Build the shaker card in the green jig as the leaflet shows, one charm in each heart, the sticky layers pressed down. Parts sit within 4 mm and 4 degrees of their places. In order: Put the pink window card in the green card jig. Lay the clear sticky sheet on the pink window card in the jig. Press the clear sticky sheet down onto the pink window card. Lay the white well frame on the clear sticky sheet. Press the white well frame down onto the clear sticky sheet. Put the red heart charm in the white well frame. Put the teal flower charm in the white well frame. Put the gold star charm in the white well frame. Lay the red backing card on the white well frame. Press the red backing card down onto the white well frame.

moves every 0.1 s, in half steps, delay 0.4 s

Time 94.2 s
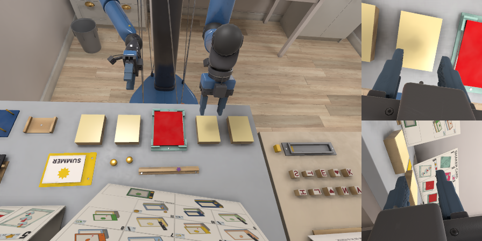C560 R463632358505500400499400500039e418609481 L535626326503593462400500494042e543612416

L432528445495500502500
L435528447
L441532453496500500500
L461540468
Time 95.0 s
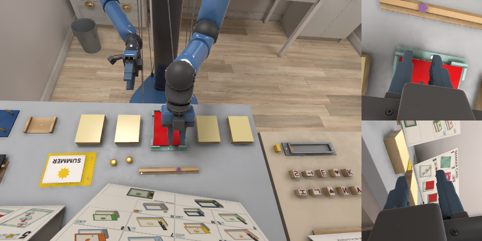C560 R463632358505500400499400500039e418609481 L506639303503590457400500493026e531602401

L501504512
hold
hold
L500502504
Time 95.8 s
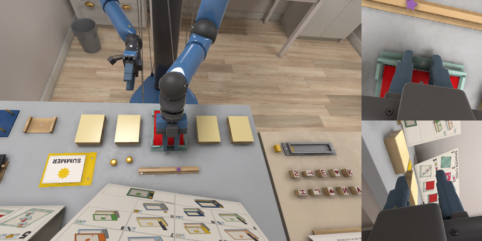C560 R463632358505500400499400500039e418609481 L505646303503590456400500494026e531603403

L496494575504500500500
L497502585504500500500
L497506578504500500500
L498512554
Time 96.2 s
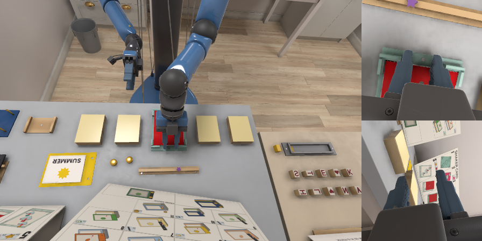C560 R463632358505500400499400500039e418609481 L505643306502590457400500494041e532606407

L498518529
L500524509
L501530503
L501532503
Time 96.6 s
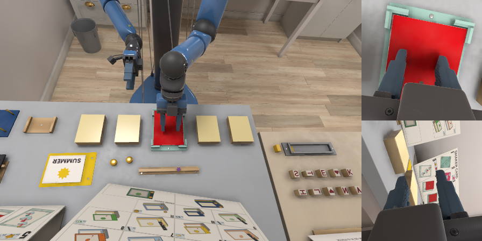C560 R463632358506500400499400500039e418609481 L504644324502592460400500494042e534612418

hold
hold
L501520503
L500508504
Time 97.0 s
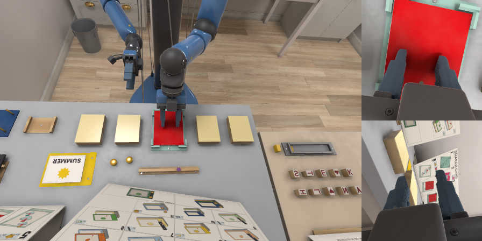C560 R463632359505499400499400501039e418608481 L504645325502591458400500494042e534612419

L500500504
L500492496
L502492458500500500500
L504496425497500501500
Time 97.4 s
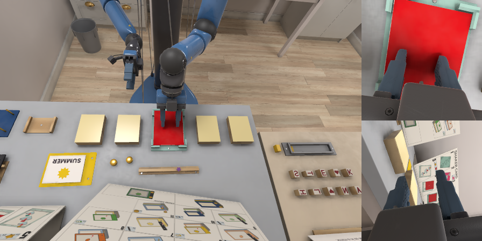C560 R463632358505500400499400500039e418609481 L504645325503591459400500494042e534612419

L503506443497500501500
L501514480
L501520498
L500526500
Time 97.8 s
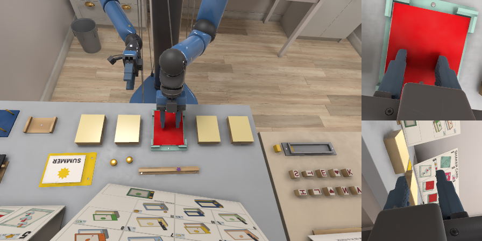C560 R463632359505499400499400500039e418609481 L504644319503591459400500494042e533609412

L500528500
hold
hold
L502526501
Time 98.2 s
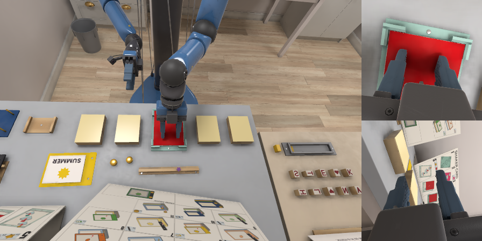C560 R463632359506499400499400501039e418609481 L504645314502591458400500494042e533608411

L502516501
L501506503
L501498503
L503486504
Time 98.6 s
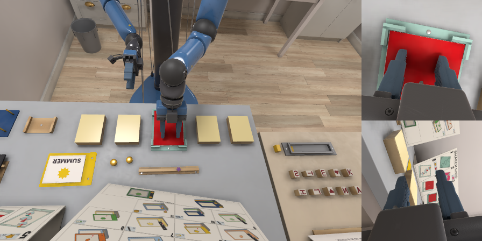C560 R463632359506499400499400501039e418609481 L504645314503590457400500494042e533608411

L511464506
L524448511500500500508
L551452523
L575462534503500499500
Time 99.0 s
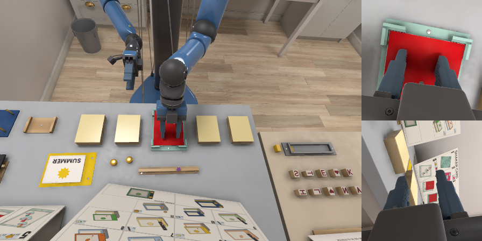C560 R463632358505500400499400500039e418609481 L504644314502591459400500494042e533608411

L585468537504500500500
L583468536
L580468536503500499500
L575470534
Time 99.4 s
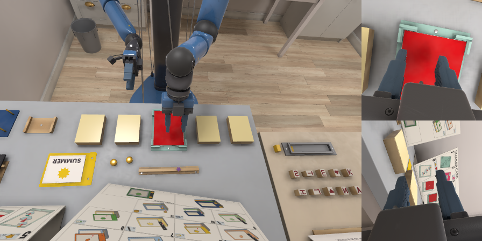C560 R463632358506500400499400500039e418609481 L513634318502591459400500494042e537610414

L559476525503500499500
L539484516
L520492509
hold
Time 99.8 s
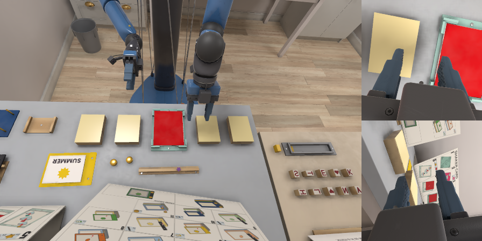C560 R463632358506500400499400500039e418609481 L531627326502592461400500494050e543613418

hold
hold
hold
hold
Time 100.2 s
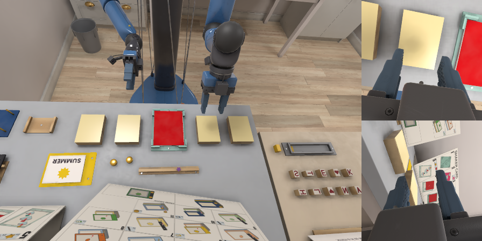C560 R463632358505500400499400500039e418609481 L538624330502592462400500494050e545613419

hold
hold
hold
hold
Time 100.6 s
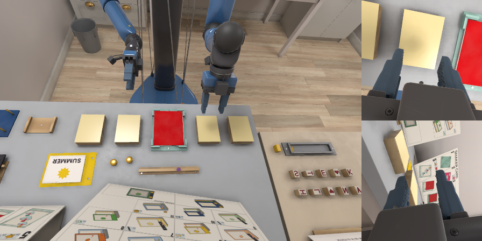C560 R463632358505500400499400500039e418609481 L538624330502592462400500494050e545613419

hold
hold
hold
hold
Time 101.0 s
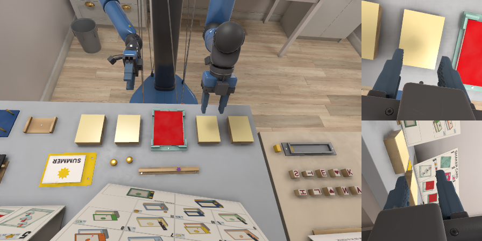C560 R463632358505500400499400500039e418609481 L538624330502592462400500494050e545613419

hold
hold
hold
hold
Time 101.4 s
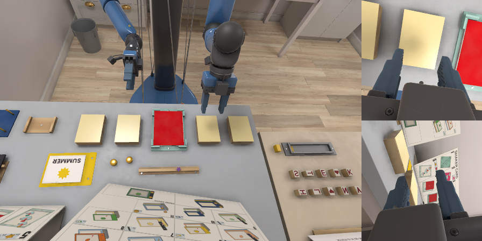C560 R463632358505500400499400500039e418609481 L538624330502592462400500494050e545613419

done
